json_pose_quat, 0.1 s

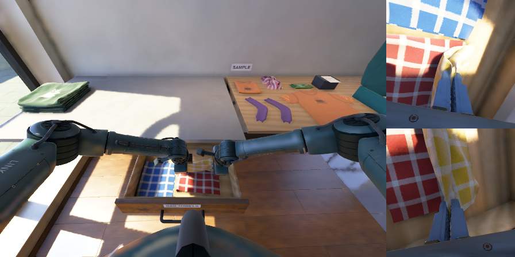R 504 -98 767, 37 9 -92, 93 0 37, 4. L 510 42 768, 37 -5 -93, 93 1 37, 4. Base. Head 0 41. Camera 113 0 1337, 75 0 -66, 0 -100 0
{"right": {"position": [0.504, -0.098, 0.767], "rotation": [0.100, 0.689, 0.699, 0.166], "gripper": 0.004}, "left": {"position": [0.510, 0.042, 0.768], "rotation": [0.153, 0.694, 0.694, 0.114], "gripper": 0.004}, "base": [0.000, 0.000, 0.000], "head": [-0.001, 0.722]}

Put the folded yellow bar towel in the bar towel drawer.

{"right": {"position": [0.483, -0.098, 0.756], "rotation": [0.106, 0.687, 0.698, 0.172], "gripper": 0.000}, "left": {"position": [0.490, 0.043, 0.758], "rotation": [0.158, 0.693, 0.693, 0.119], "gripper": 0.001}, "head": [-0.001, 0.723]}
